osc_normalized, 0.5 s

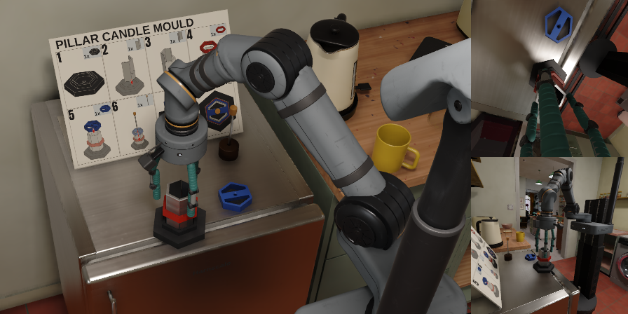R 566 214 101, 1 0 -100, -39 -92 0, 82. Camera -417 566 1242, 64 -31 -70, -38 -92 6

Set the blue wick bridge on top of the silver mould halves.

[0.075, -0.334, 0.294, -0.001, 0.014, 0.140, -0.42]
